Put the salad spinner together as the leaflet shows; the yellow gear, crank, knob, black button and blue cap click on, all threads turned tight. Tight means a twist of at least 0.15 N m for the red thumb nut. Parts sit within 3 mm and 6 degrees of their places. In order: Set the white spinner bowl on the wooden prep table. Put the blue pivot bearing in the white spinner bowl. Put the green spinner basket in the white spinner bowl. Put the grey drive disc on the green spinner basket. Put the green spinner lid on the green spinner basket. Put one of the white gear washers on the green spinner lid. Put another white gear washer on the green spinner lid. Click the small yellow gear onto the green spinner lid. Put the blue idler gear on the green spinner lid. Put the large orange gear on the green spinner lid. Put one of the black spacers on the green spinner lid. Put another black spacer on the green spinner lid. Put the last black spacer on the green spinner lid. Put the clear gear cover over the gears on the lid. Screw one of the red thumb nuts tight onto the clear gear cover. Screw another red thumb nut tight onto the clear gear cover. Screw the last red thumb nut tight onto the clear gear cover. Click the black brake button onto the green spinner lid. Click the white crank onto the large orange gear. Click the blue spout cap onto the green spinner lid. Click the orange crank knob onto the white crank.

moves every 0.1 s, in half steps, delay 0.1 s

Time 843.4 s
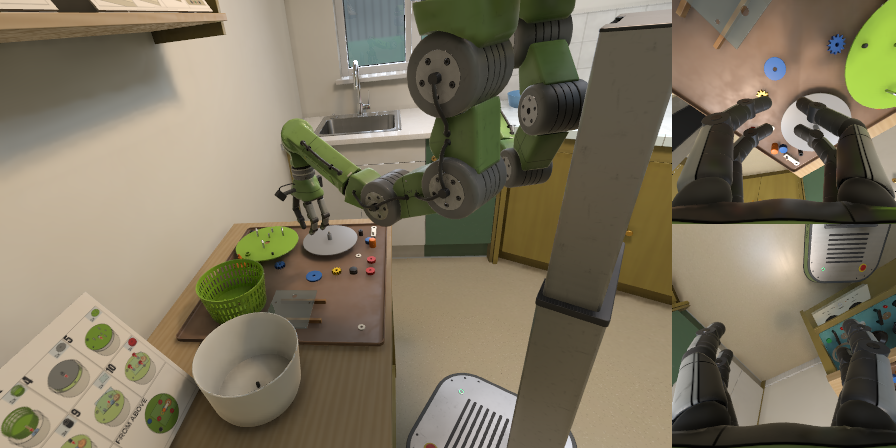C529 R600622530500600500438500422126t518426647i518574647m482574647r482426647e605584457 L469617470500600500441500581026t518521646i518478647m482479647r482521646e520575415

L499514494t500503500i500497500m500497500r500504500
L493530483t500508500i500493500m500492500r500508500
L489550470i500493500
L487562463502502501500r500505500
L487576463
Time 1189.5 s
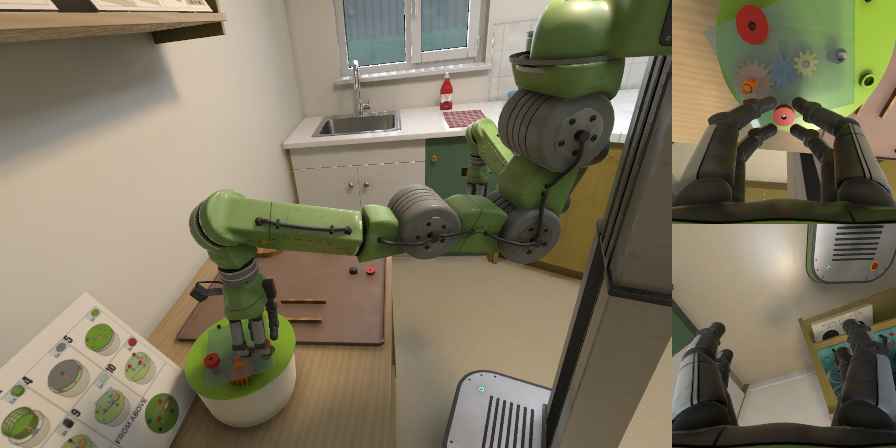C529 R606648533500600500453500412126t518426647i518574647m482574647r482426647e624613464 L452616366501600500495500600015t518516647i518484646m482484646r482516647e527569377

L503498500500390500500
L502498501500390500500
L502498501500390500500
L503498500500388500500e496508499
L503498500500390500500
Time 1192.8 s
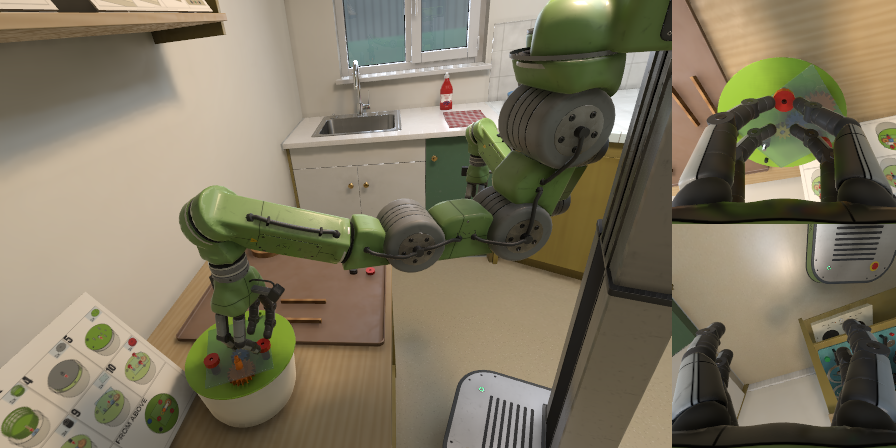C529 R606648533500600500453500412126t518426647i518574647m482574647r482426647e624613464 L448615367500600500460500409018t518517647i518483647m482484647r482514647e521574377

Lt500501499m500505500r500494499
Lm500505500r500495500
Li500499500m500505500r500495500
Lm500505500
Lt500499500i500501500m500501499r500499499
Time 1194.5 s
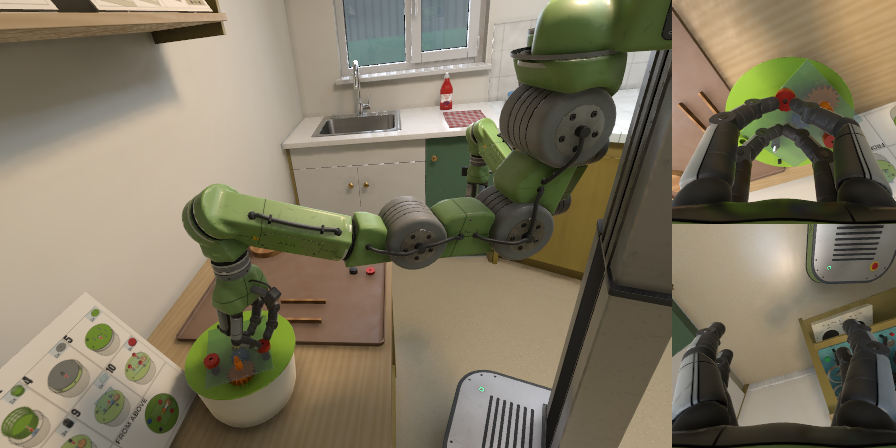C529 R606648534500600500453500412126t518426647i518574647m482574647r482426647e624613464 L448615369500600500441500419010t518513645i518487645m482493646r482504646e522573378

L508514503501542498500t500490495i500517492m500520489r500481489
L508514503501542498500t500489495i500518492m500521489r500479488
L506514502503542500500t501488495i500519491m500522488r500478487
L506514502503542500500t501487495i500520491m500523487r500477487
L506514502502542501500t500486494i500522490m500524486r500476486
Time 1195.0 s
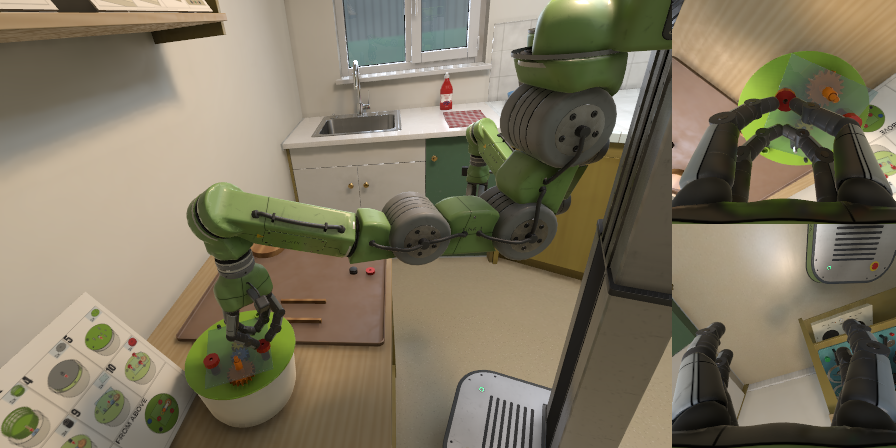C529 R606648534500600500453500412126t518426647i518574647m482574647r482426647e624613464 L450615370500600500416500446010t518513645i518487645m482494646r482504646e523572378

L509514501500542500500i500523489m500525485r500475485
L509514501501544498500t500485493i500524488m500526484r500474484
L507514500501544498500t500484492i500525487m500527483r500473482
L507514500503542500500t500483492i500526487m500528483r500472482
L507514500503542500500t500482492i500527486m500529482r500471481
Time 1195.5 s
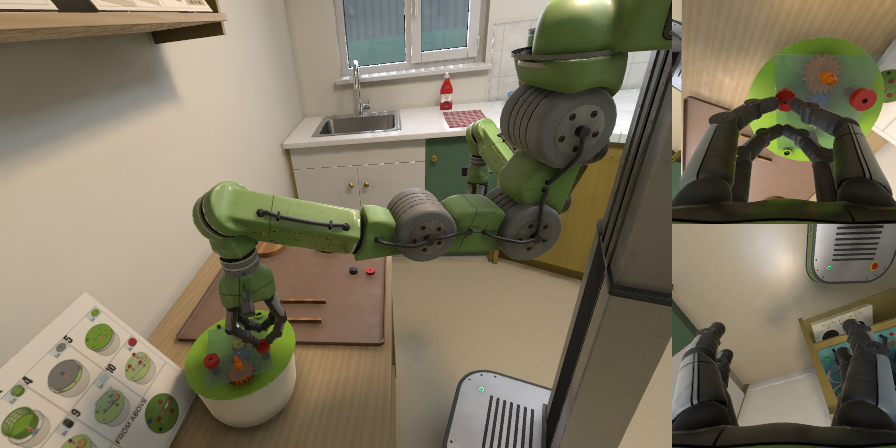C529 R606648534500600500453500412126t518426647i518574647m482574647r482426647e624613464 L451615370500600499402499480010t518513645i518487645m482494646r482504646e525571379

L508516499501542498500t500481491i500528485m500530481r500470480
L508514499501542498500t500481490i500530484m500531480r500469479
L508514499502542497500t500480490i500531483m500532479r500468478
L508516499504544498500t500479489i500532482m500533478r500467477
L507516497503544500500i500533481m500534477r500466476
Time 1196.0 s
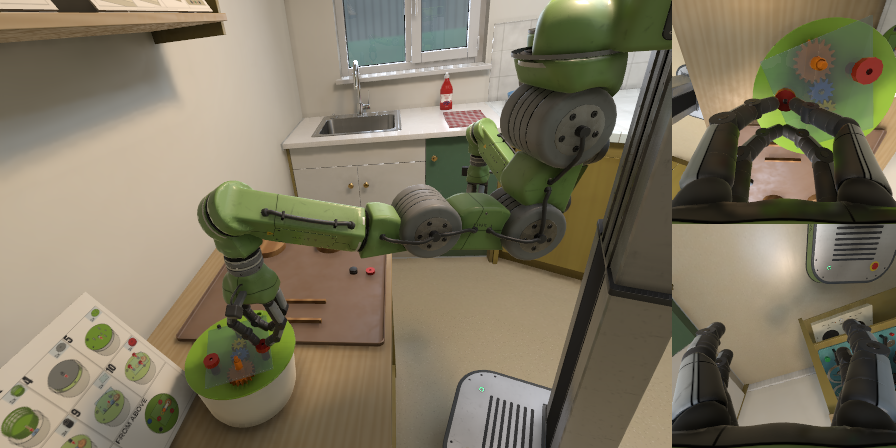C529 R606648534500600500453500412126t518426647i518574647m482574647r482426647e624613464 L453615370499600499401500516010t518513645i518487645m482494646r482503646e528570379

L507516497501542498500t500478488i500534480m500535476r500465475
L507516497502542497500t500477487i500535479m500536474r500465473
L507516497502544497500t500476487i500536478r500464473
L508516496502542497500t500475486i500537477m500538472r500463471
L505516496501534498500i500538476m500539471r500462470
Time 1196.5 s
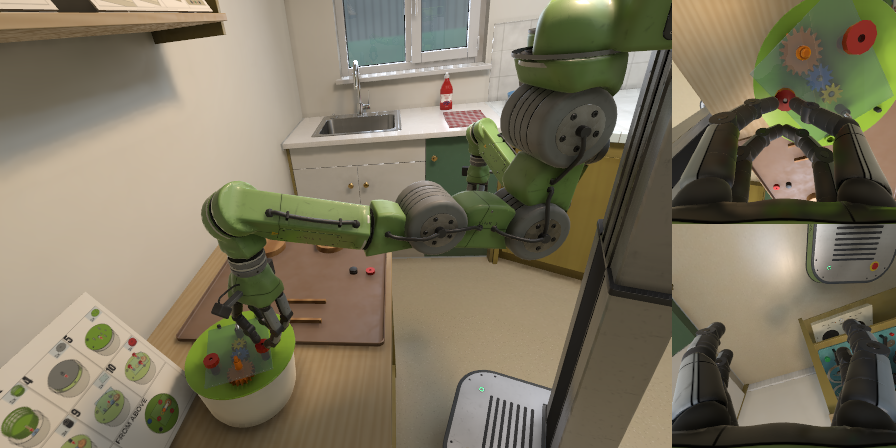C529 R606648534500600500453500412126t518426647i518574647m482574647r482426647e624613464 L455615370499600499413500550010t519513645i518487645m482494645r482503645e529568379

L504516498501524498500
L504516498502518497500
L502516497502516497500
L502516497502516497500
L504516498502516497500
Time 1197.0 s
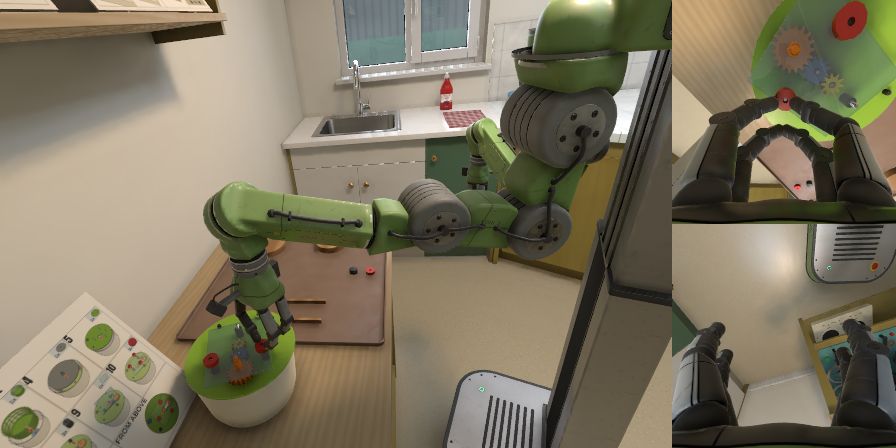C529 R606648534500600500453500412126t518426647i518574647m482574647r482426647e624613464 L455615369499600499423500564010t520513645i518487645m482494645r482503645e530567379

hold
hold
hold
L503516500502510497500
L504516498502522497500
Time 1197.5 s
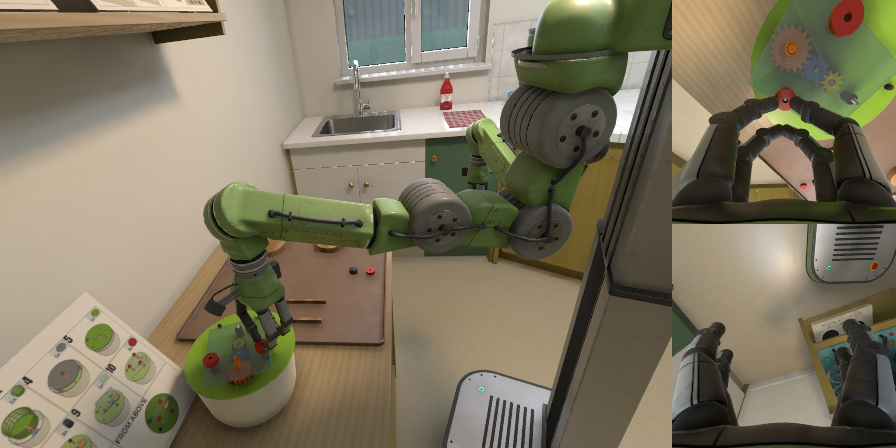C529 R606648534500600500453500412126t518426647i518574647m482574647r482426647e624613464 L455615369499600499426499568010t520513645i518486645m482494645r482503645e531567379

L505516496501532498500
L506516495500536497500
L506516495501536496500
L507514497504536495500
L507516497502530497500
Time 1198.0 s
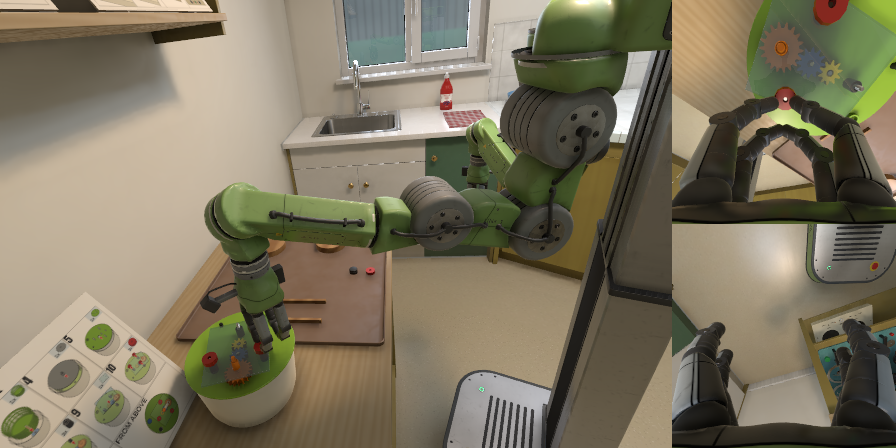C529 R606648533500600500453500412126t518426647i518574647m482574647r482426647e624613464 L456615367499600499446500584010t521513645i518486645m482494645r482503645e531566378

hold
hold
hold
hold
L502500501501502498500
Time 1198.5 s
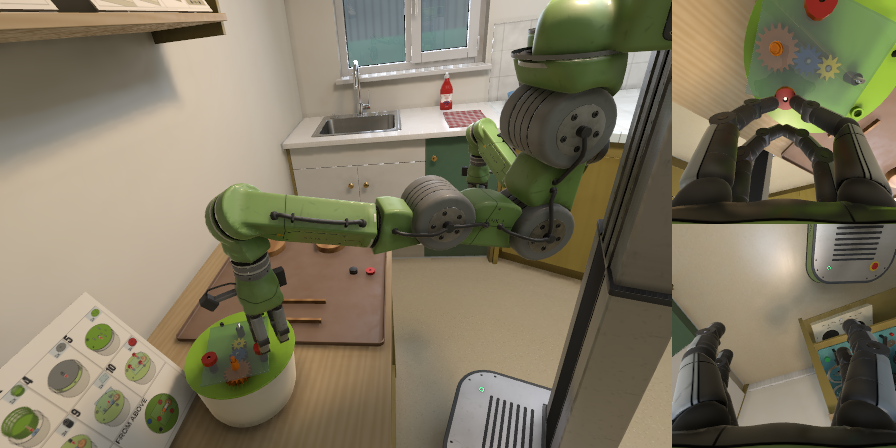C529 R606648533500600500453500412126t518426647i518574647m482574647r482426647e624613464 L456615367498600499454500589011t521513645i518486645m482494645r482503645e532565378

L505502504502502497500i500538476m500538472r500463471
L505502504504504495500t498482491i500528484m500527482r500474482
Lt499498498i500507496m500503496r500499496
Lt499510501i500491501m500484501r500519501
Lt499512502i500488502m500482502r500520502
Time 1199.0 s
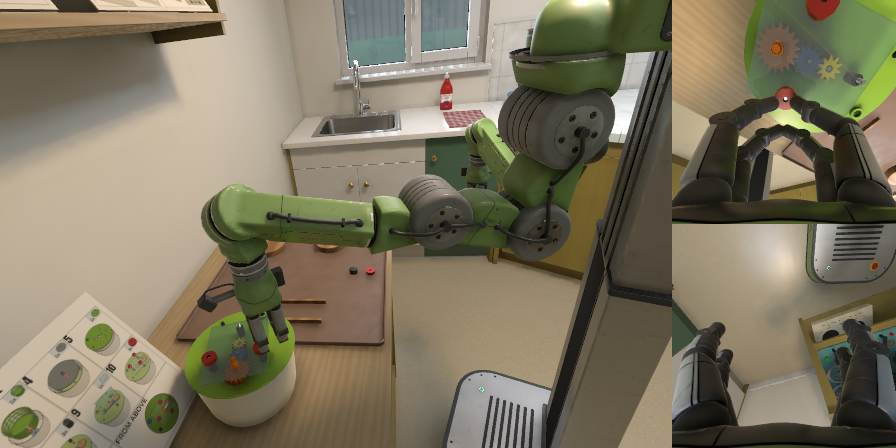C529 R606647533500600500453500412126t518426647i518574647m482574647r482426647e624613464 L456615367500600500455500589011t520514645i518486645m482493644r482505644e532565378

Lt499514502i500487502
Lt499508502i500494501m500492501
Lt499501500r500503500
L503496500e500506500
L503484500t500497500i500501500e497504500
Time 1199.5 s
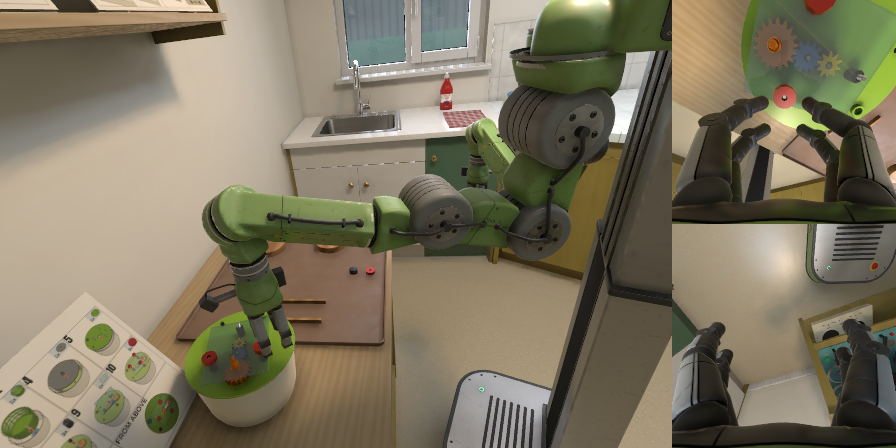C529 R606648533500600500453500412126t518426647i518574647m482574647r482426647e624613464 L456615367500600500455500589036t518527647i518475647m482476647r482524647e532565378

L503474502499498502500e494502501
L504472522499492502500t500499500e496504509
Re500500500 L506480543500482500500e498512516
Re500498500 L508492557501460498500e499518522
L510500564501440498500
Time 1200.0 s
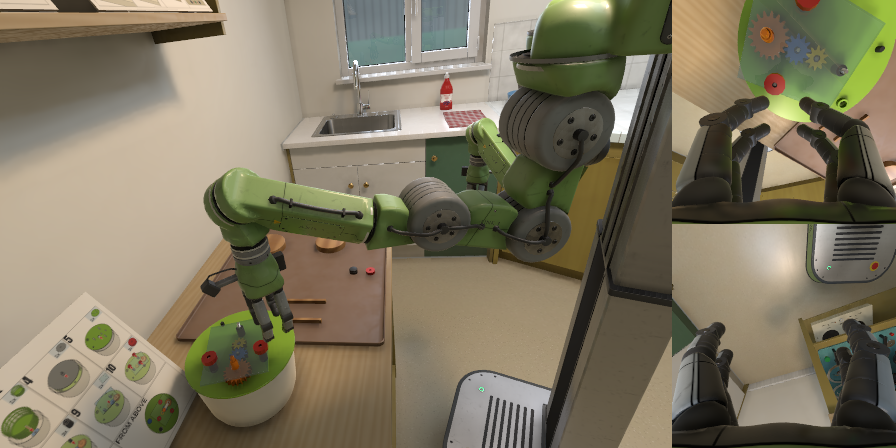C529 R606648533500600500453500412126t518426647i518574647m482574647r482426647e624613464 L457610373500600500447500585032t518524647i518476647m482476647r482524647e531567380

L512508565500428500500
L515508565500424500500
L518510564501424498500
L518512564501424498500e511516523
Re500498500 L520514564500424500500e514514522
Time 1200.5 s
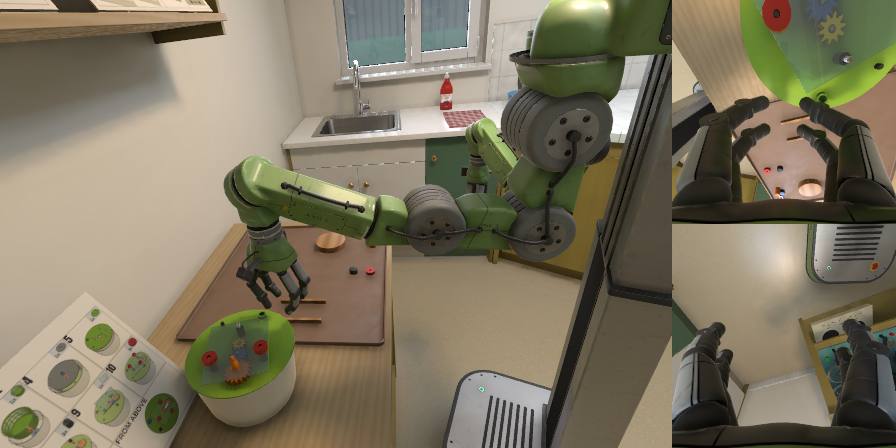C529 R606648533500600500453500412126t518426647i518574647m482574647r482426647e624613464 L460612390500600500406500535032t518524647i518476647m482476647r482524647e533573386

Re500496500 L522514562502424501500e516516522
L524514562503424500500e518516520
Re500498500 L526514560503424500500e516516519
L528514560500422500500e518516520
Re500498500 L530518558500422500500e519516518
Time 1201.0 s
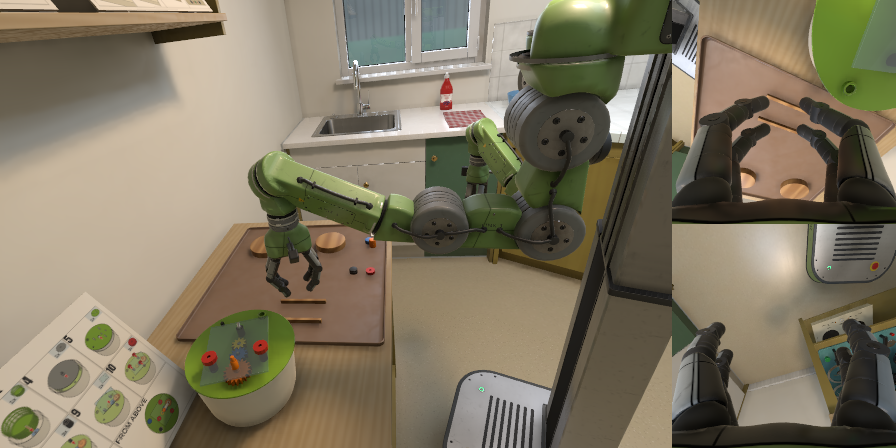C529 R606648533500600500453500412126t518426647i518574647m482574647r482426647e624612464 L465616407499600501405500468032t518524647i518476647m482476647r482524647e537577392

L531518557503424500500e520514517
L532516558503424500500
L535518557503424500500e520514517
L536518556500424500500e521512515
Re500498500 L539520552500424500500e522516514
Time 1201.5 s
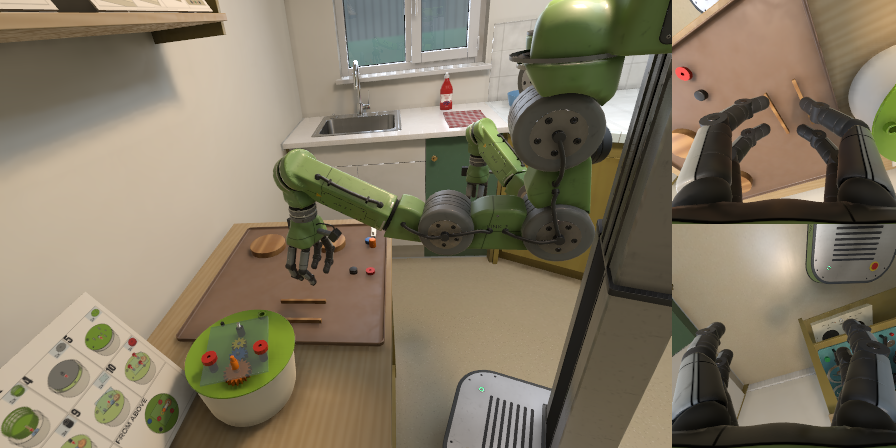C529 R606648533500600500453500412126t518426647i518574647m482574647r482426647e624612464 L473621422499600501447500415032t518524647i518476647m482476647r482524647e542581396

L540520551502424501500
L540520551502424501500e519522511
Re500498500 L541522549501424498500e518520513
Re500496500 L542522548501422498500e519520511
L543522546502422501500
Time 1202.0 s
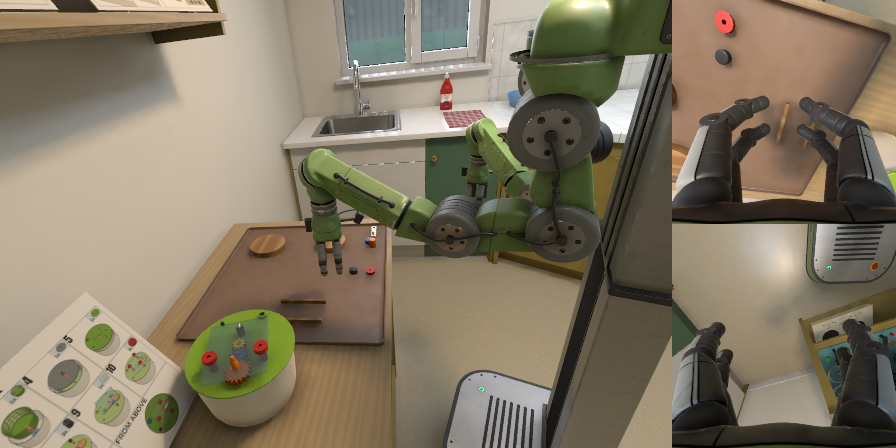C529 R606648534500600500453500412126t518426647i518574647m482574647r482426647e624611463 L483627435498600499513499401032t518524647i518476647m482476647r482524647e548586400

Re500498500 L546524543502424501500e520526510
L547526541500424500500
L548528539500424500500e520520507
L546528538502426501500
L545530533503432500500
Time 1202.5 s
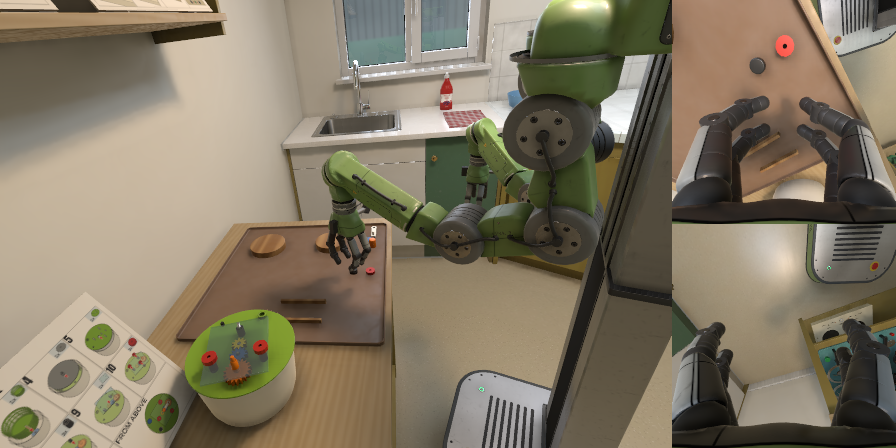C529 R606648534500600500453500412126t518426647i518574647m482574647r482426647e624611463 L494634447498600498573500432032t518524647i518476647m482476647r482524647e553593402

L541528529501444498500
L538532525501468498500
L535534520
L523530512
L513520507500500500500
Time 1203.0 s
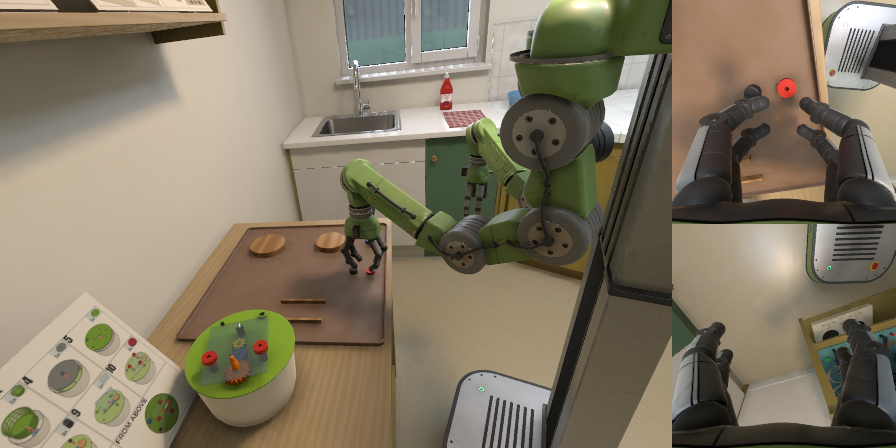C529 R606648534500600500453500412126t518426647i518574647m482574647r482426647e624611463 L504642454499600498591500459032t518524647i518476647m482476647r482524647e557600403

hold
L501502498
hold
hold
hold
hold
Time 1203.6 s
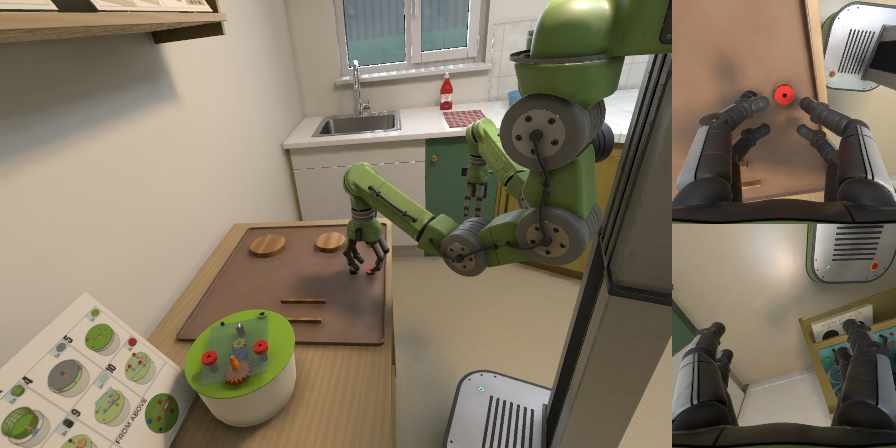C529 R606648534500600500453500412126t518426647i518574647m482574647r482426647e624611463 L505644455499600498591500459032t518524647i518476647m482476647r482524647e558602403

hold
L500500497
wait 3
L501508498502498501500
L502518497504498501500
L502526497
L501530496503498500500e501526496
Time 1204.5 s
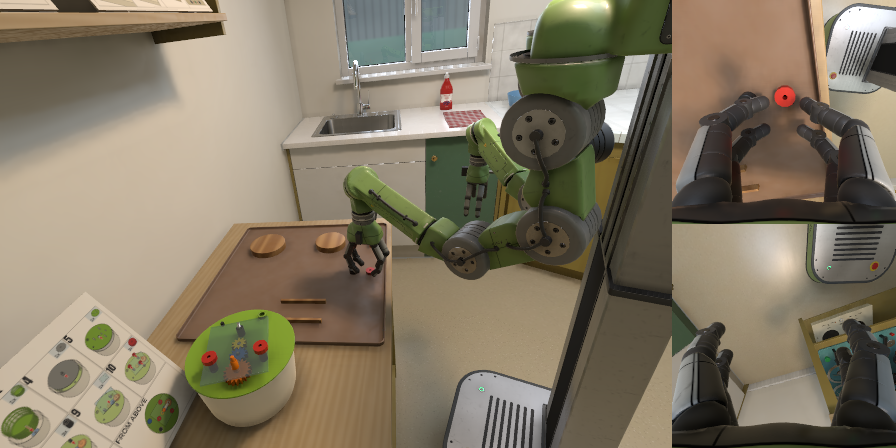C529 R606648534500600500453500412126t518426647i518574647m482574647r482426647e624611463 L505647454499600499591500459032t518524647i518476647m482476647r482524647e558603403

L501524498e501522498
L501516498
hold
hold
hold
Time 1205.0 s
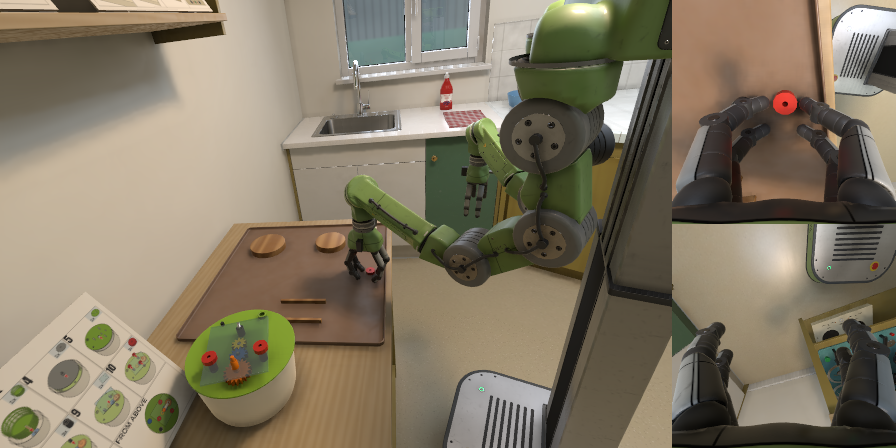C529 R606648534500600500453500412126t518426647i518574647m482574647r482426647e624611463 L505651454499600500592501460032t518524647i518476647m482476647r482524647e558607402

Lt500497500i500503500m500503500r500497500
Lt500495500i500505500m500505500r500495500
Lt500495500i500505500m500505500r500495500
Lt500495500i500505500m500505500r500495500
Lt500495500i500505500m500506500r500495500
Lt500501500i500501500m500505500r500495500
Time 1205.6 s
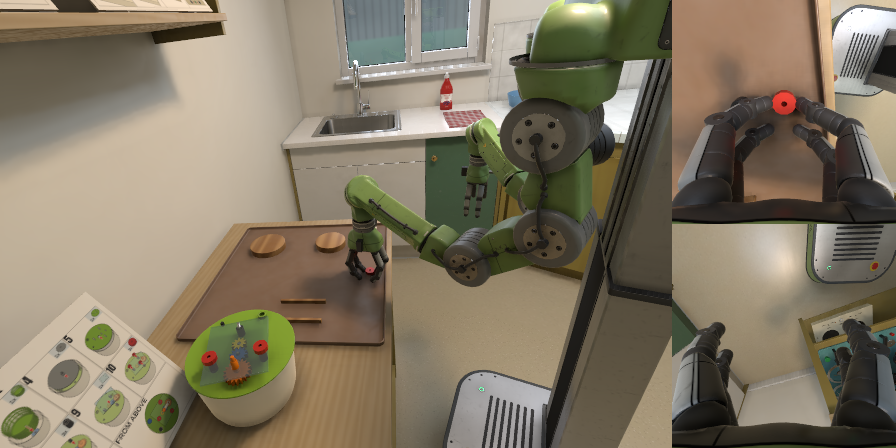C529 R606648534500600500453500412126t518426647i518574647m482574647r482426647e624611464 L505651454499600500592501460023t518519647i518480647m482482647r482518647e558607402

Lt500501500m500506500r500495500
Lm500506500r500495500
Lm500506500r500495500
Lm500506500r500495500
Lm500506500r500494500
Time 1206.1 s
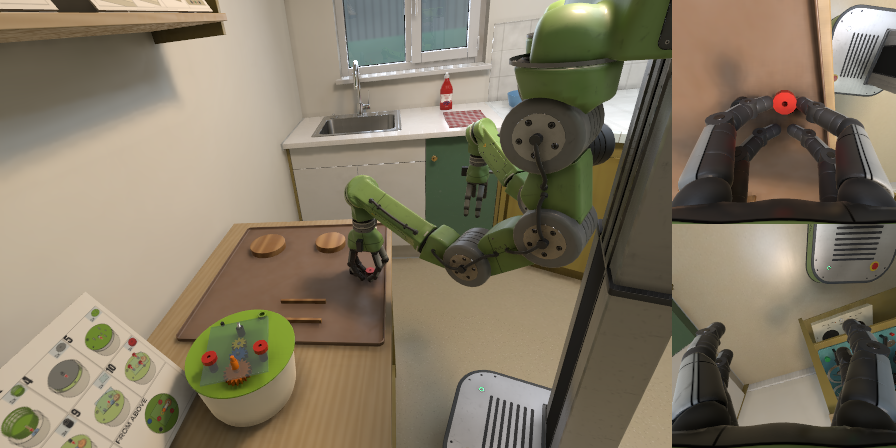C529 R606648534500600500453500412126t518426647i518574647m482574647r482426647e624611464 L505651454499600500592500460024t518520647i518480647m482490647r482511647e558607402

Lm500505500r500494500
Lt500496499i500505499m500503499r500497499
Lt500491497i500512496m500510495r500491495
Lt500486495i500519492m500517490r500484491
Lt500485494i500521491m500519489r500482490
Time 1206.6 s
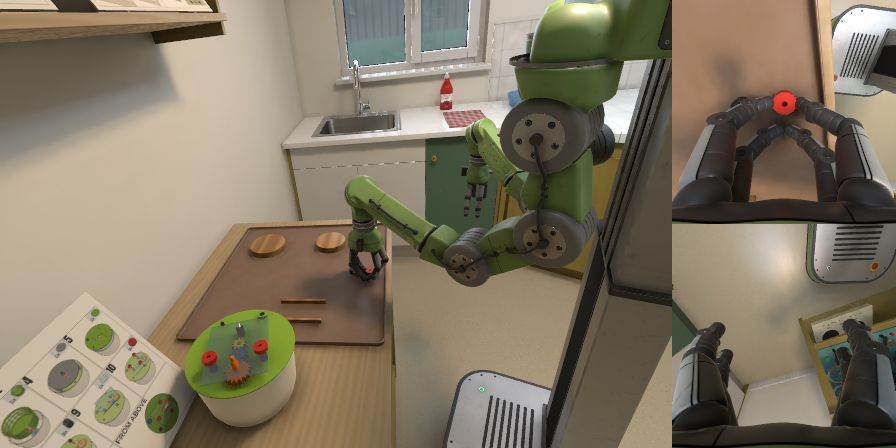C529 R606648534500600500453500412126t518426647i518574647m482574647r482426647e624611464 L505651454499600500592500460021t518518647i518482647m482495646r482507646e558607402

Lt500485494i500521491r500482490
hold
hold
L500488497
L495476496501498498500
L481462489501496498500
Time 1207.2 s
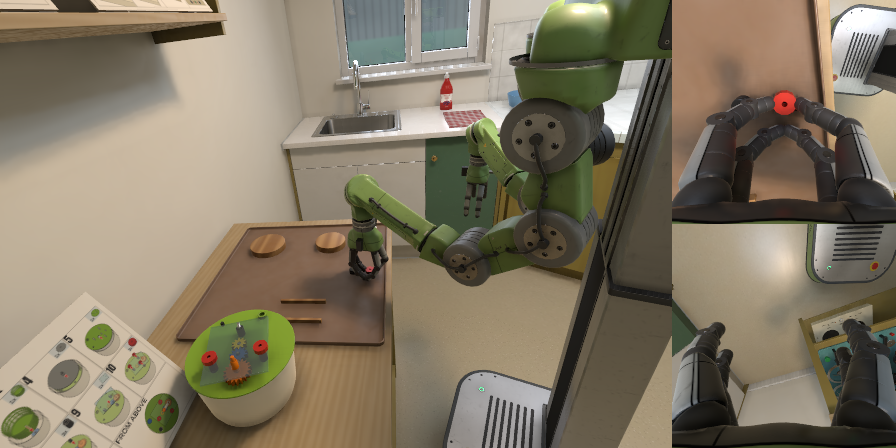C529 R606648534500600500453500412126t518426647i518574647m482574647r482426647e624611463 L505650454499600500592501460019t518518646i518482646m482495646r482506646e558607402

L464452479500492500500
L440446467500484500500
L424444455500476500500
L412442444500472500500
L408442436500470500500
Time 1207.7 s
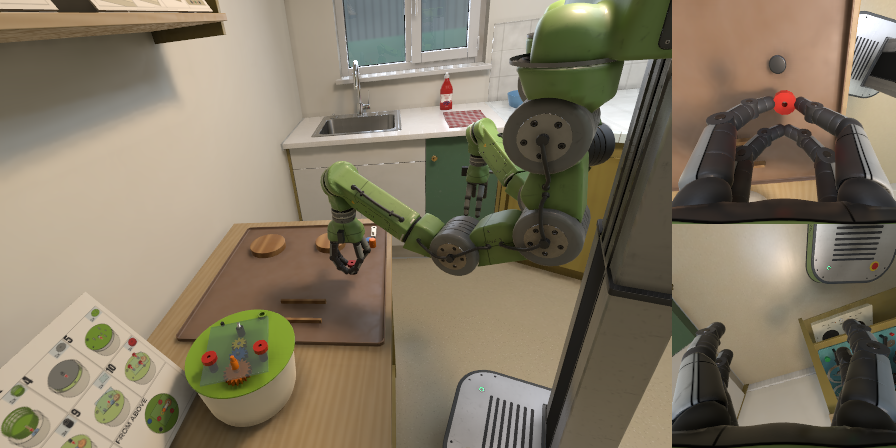C529 R606648534500600500453500412126t518426647i518574647m482574647r482426647e624611464 L491637446500600501596500473019t518518646i518482646m482495646r482506646e551600403

L410446430500470500500
L412448424499468502500
L416450418499468502500
L420452413499470502500
L423454408499470502500
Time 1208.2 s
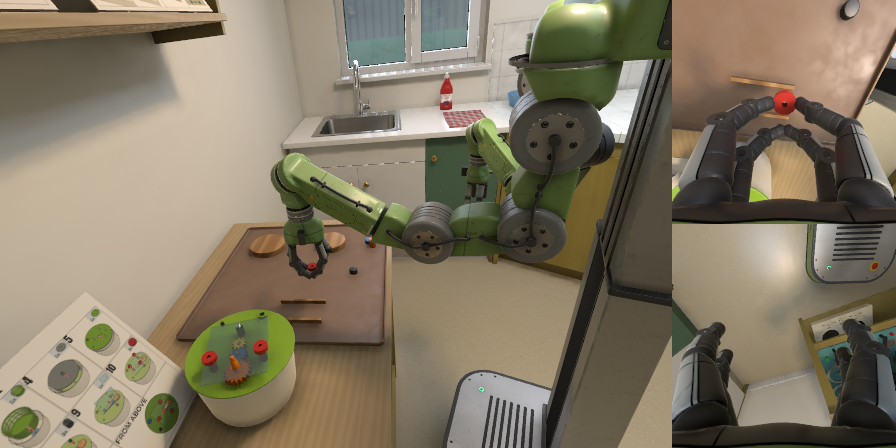C529 R606648534500600500453500412126t518426647i518574647m482574647r482426647e624611463 L467624427501600501600499501019t518518646i518482646m482495646r482506646e536589401

L429456404499470502500
L435458399499468502500
L442460396499468502500
L447464393499470502500
L452468389499470502500
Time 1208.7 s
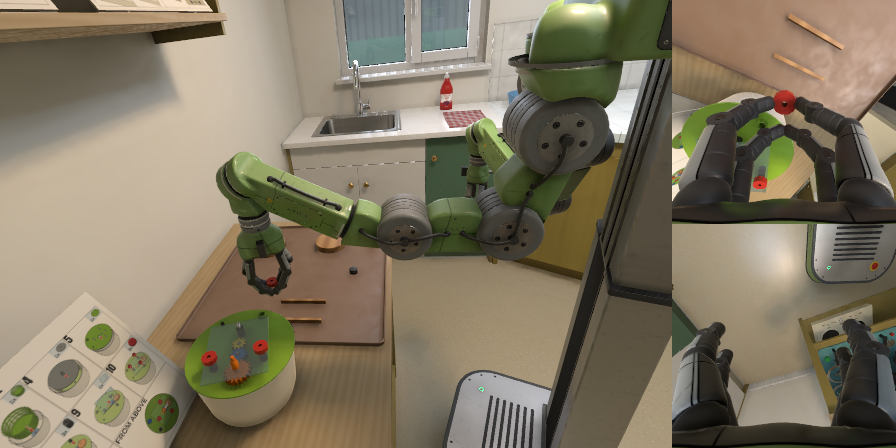C529 R606648533500600500453500412126t518426647i518574647m482574647r482426647e624611463 L450614401500600501596499529019t518518646i518482646m482495646r482506646e522579393

L460474395499474502500
L469484406499478502500
L479494423
L486502438499496502500
L494508461
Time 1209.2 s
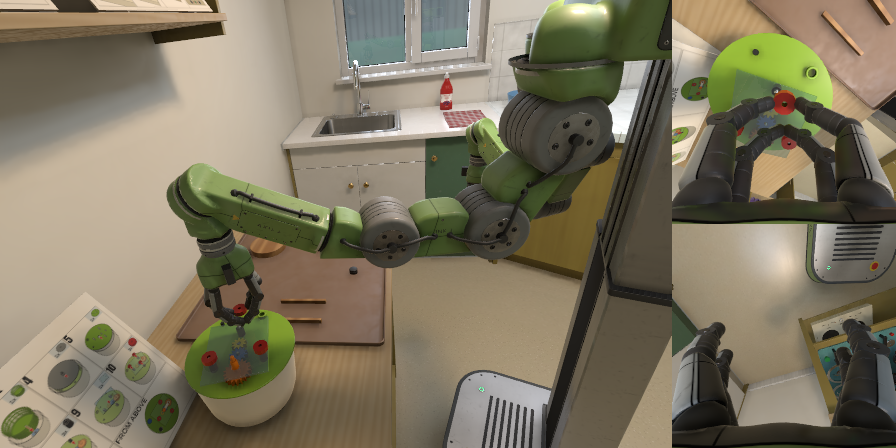C529 R606648533500600500453500412126t518426647i518574647m482574647r482426647e624611463 L441610377501600500589499545019t518518646i518482646m482495646r482506646e513574382

L497510483
L501508496
hold
L504498501
hold
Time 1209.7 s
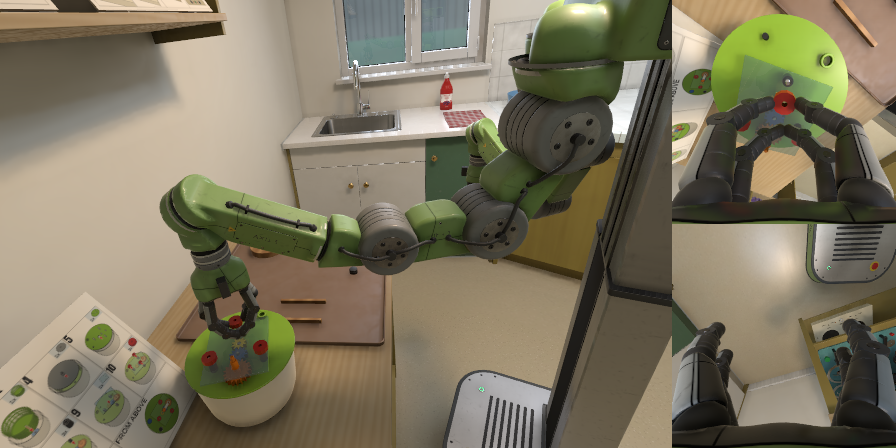C529 R606648533500600500453500412126t518426647i518574647m482574647r482426647e624611463 L440612373500600500589500545019t518518646i518482646m482495646r482506646e512576379

hold
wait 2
L503498502
L505498504
hold
hold
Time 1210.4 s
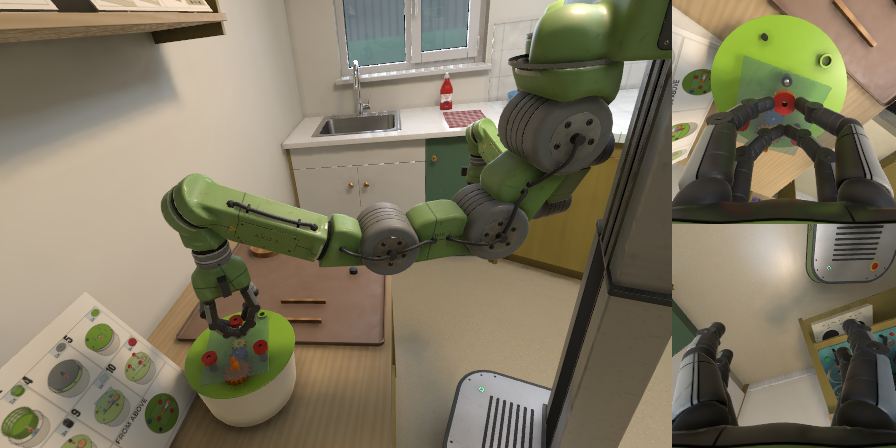C529 R606648533500600500453500412126t518426647i518574647m482574647r482426647e624611463 L440612373500600500589500545019t518518646i518482646m482495646r482506646e512576379

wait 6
L502498504
L500498507
L499498509
L499500512
L499500512
L499500512e498496503
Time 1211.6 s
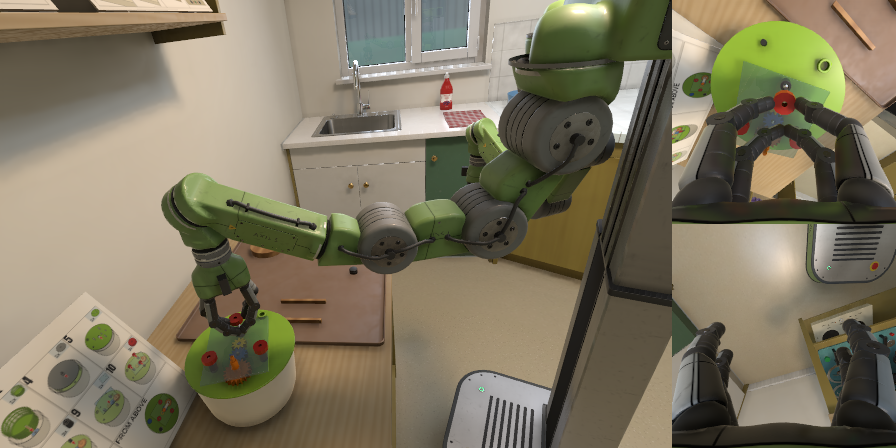C529 R606648533500600500453500412126t518426647i518574647m482574647r482426647e624611463 L439612375500600500589500545019t518518646i518482646m482495646r482506646e512576380

L499500509e499494502
L500500507e499496502
L501500506e500496500
L502502504e502498501
L503504502502500501500e501502498
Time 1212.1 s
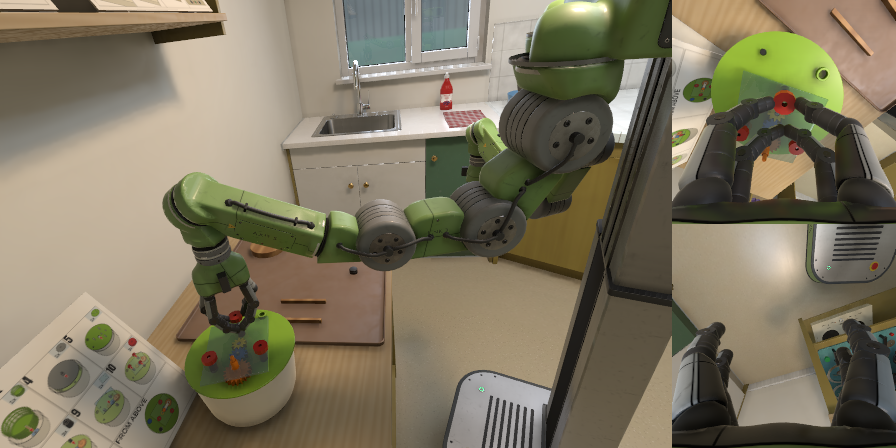C529 R606648533500600500453500412126t518426647i518574647m482574647r482426647e624611463 L438613377500600500589500545019t518518646i518482646m482495646r482506646e511575381

L503508500e501508498
L503508500e500508500
L503510500e500508500
L503508500e500508500
L503508500e500508500
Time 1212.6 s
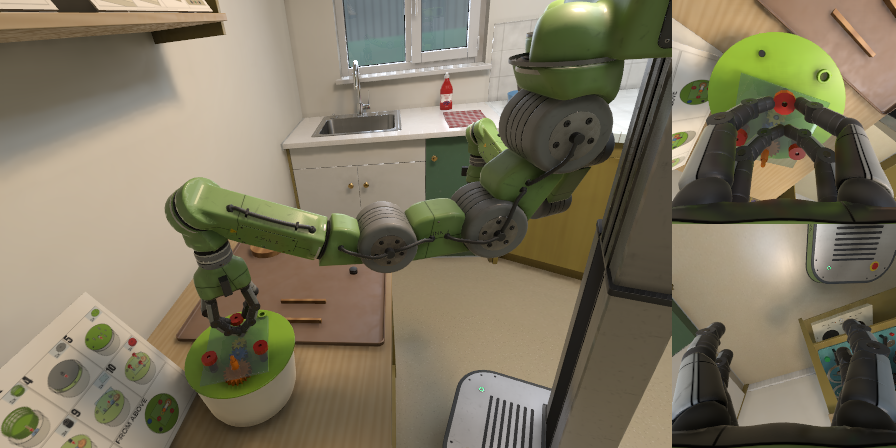C529 R606648533500600500453500412126t518426647i518574647m482574647r482426647e624611463 L438615377500600501589500545019t518518646i518482646m482495646r482506646e512576381

Le500504500
hold
hold
L498500499500532500500
L494500498500566500500
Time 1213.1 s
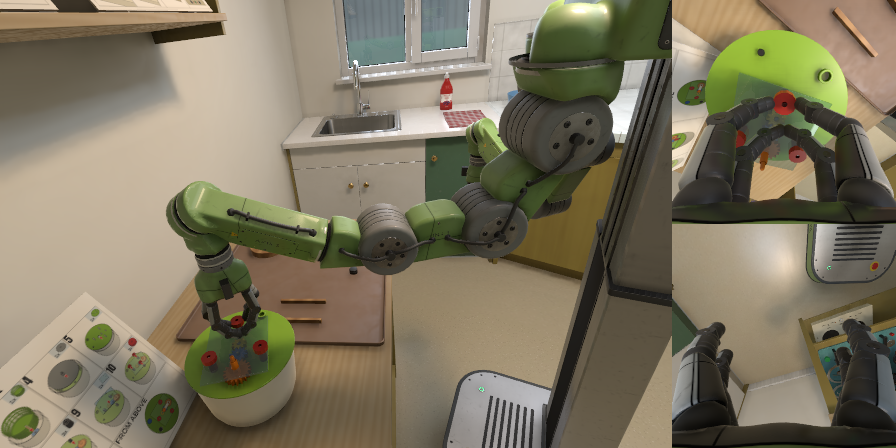C529 R606648533500600500453500412126t518426647i518574647m482574647r482426647e624611463 L438616377500600501590500544019t518518646i518482646m482495646r482506646e512577381

L488500499499594502500
L484500501499610502500
L484500506500618500500e488466503
L486500509500620500500
L488500513499620502500
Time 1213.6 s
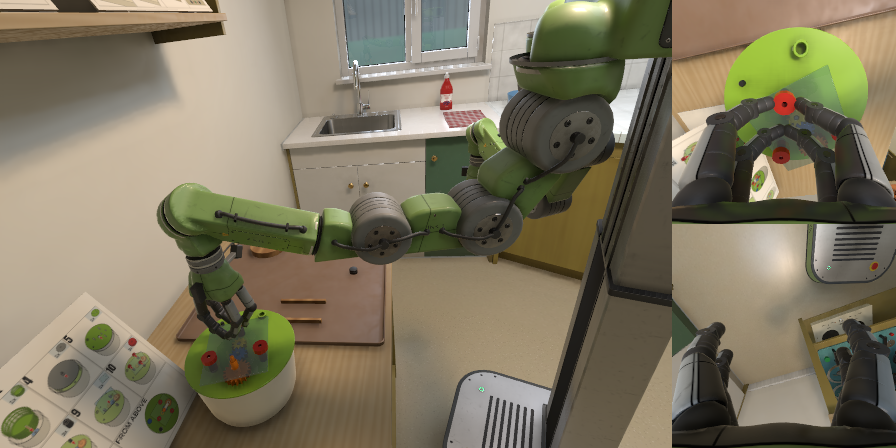C529 R606648533500600500453500412126t518426647i518574647m482574647r482426647e624611463 L434616377501600501590500456019t518518646i518482646m482495646r482506646e509571381

L489500515499620502500
L493500517500620500500
L499500519500618500500
L503500520500620500500
L506500519502620501500
